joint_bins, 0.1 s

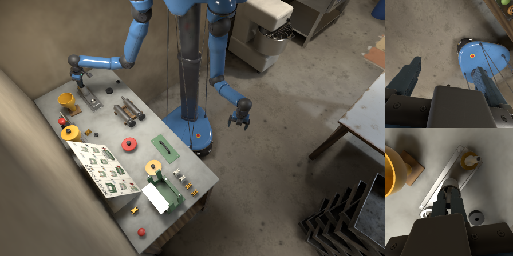R joints 65 19 87 -3 -92 12, 289 -696 162, 5 -24 -97, -98 -21 0, 11. L joints 40 2 113 0 -115 -40, 351 441 174, 0 0 -100, 0 -100 0, 94. Torso joints 833. Base. Camera 1135 342 1380, -50 -12 -86, -26 97 1

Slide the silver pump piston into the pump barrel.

128 128 128 128 128 128 68 128 128 128 128 128 128 255 128 128 128 128
